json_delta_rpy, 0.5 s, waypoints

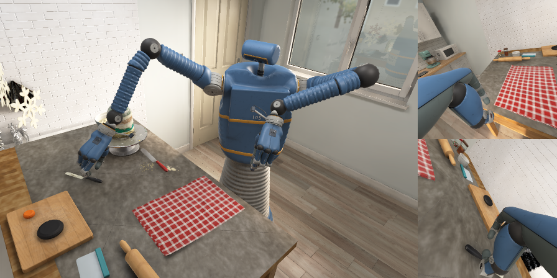R 565 -894 76, -2 -34 -94, 97 -23 7, 22, tips 30 41 176, 31 108 178, 11 70 120, -18 64 106. L 555 -50 193, 5 -26 -96, -100 5 -6, 10, tips 26 -50 198, 29 -100 200, 11 -70 120, -18 -65 107. Camera 1649 -243 960, -86 -3 -50, -6 100 5

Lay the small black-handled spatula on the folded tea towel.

{"right": {"position": {"x": -15.4, "y": -36.4, "z": -52.5}, "rotation": {"roll": -0.2, "pitch": 0.0, "yaw": -0.3}, "thumb": {"thumb_x": 0.0, "thumb_y": -0.2, "thumb_z": -0.1}, "index": {"index_x": -0.1, "index_y": 0.0, "index_z": 0.0}, "middle": {"middle_x": 0.0, "middle_y": 0.4, "middle_z": 0.2}, "ring": {"ring_x": 0.0, "ring_y": -0.2, "ring_z": 0.0}}, "left": {"position": {"x": 0.2, "y": 0.0, "z": -0.1}, "rotation": {"roll": 0.1, "pitch": 0.0, "yaw": 0.0}, "thumb": {"thumb_x": 0.6, "thumb_y": 0.7, "thumb_z": 0.2}, "index": {"index_x": -0.5, "index_y": -0.3, "index_z": 0.5}, "middle": {"middle_x": 0.0, "middle_y": 0.5, "middle_z": -0.5}, "ring": {"ring_x": 0.0, "ring_y": 0.0, "ring_z": 0.1}}}
